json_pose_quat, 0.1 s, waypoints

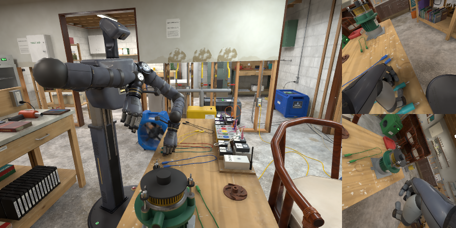R 396 -291 252, -22 -26 -94, 75 -66 0, 7, tips 18 31 107, 18 64 108, 7 43 74, -10 40 66, -21 39 60. L 359 1 -3, -28 -5 -96, -44 89 8, 11, tips 18 -28 107, 18 -65 107, 7 -44 74, -10 -40 66, -21 -39 59. Base. Camera 873 -814 532, -47 83 -30, 88 48 -3
{"right": {"position": [0.396, -0.291, 0.252], "rotation": [0.071, 0.897, 0.406, -0.157], "gripper": 0.007, "thumb": [0.018, 0.031, 0.107], "index": [0.018, 0.064, 0.108], "middle": [0.007, 0.043, 0.074], "ring": [-0.010, 0.040, 0.066], "little": [-0.021, 0.039, 0.060]}, "left": {"position": [0.359, 0.001, -0.003], "rotation": [0.143, 0.229, -0.963, -0.008], "gripper": 0.011, "thumb": [0.018, -0.028, 0.107], "index": [0.018, -0.065, 0.107], "middle": [0.007, -0.044, 0.074], "ring": [-0.010, -0.040, 0.066], "little": [-0.021, -0.039, 0.059]}, "base": [0.000, 0.000, 0.000]}

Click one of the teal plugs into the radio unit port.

{"right": {"position": [0.396, -0.290, 0.252], "rotation": [0.071, 0.899, 0.402, -0.158], "gripper": 0.008, "thumb": [0.018, 0.030, 0.106], "index": [0.017, 0.064, 0.108], "middle": [0.007, 0.043, 0.075], "little": [-0.021, 0.039, 0.059]}, "left": {"position": [0.360, -0.001, -0.005], "rotation": [0.136, 0.224, -0.965, 0.028], "gripper": 0.012, "index": [0.018, -0.065, 0.108], "little": [-0.021, -0.040, 0.058]}, "base": [0.000, 0.000, -0.001]}
